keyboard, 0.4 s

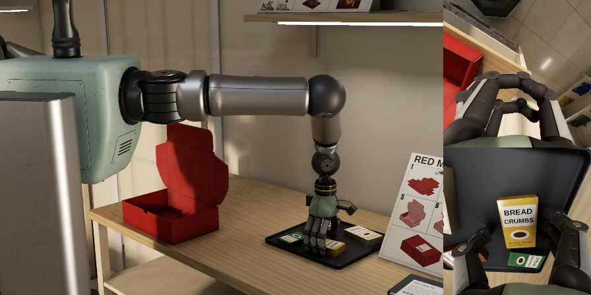R 268 663 1554, 0 100 -1, -62 -1 -78, 78, tips 0 -49 145, 23 48 147, 0 47 147, -23 48 147. L -442 533 1851, -1 100 0, -94 -1 35, 27, tips 0 -1 135, 23 20 91, 0 -46 146, -23 24 93. Base. Camera 685, -1 24 97, 100 3 0

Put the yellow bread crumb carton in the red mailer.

R> f1 x26 thumb 0 12 0 index 0 -13 0 middle 0 -13 0 ring 0 -13 0 L> x1
